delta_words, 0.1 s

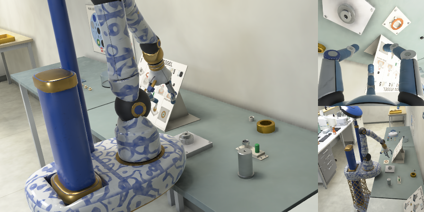R -34 522 1472, 13 94 33, -60 -19 78, 66, tips 0 -40 147, 36 20 147, -36 20 147. Base. Camera 715, -4 35 93, 99 12 0

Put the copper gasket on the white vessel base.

R left 26 down 32 away 19 tipnear 2 tipleft 3 open 1t500500500i500500500m500500500 B500500500
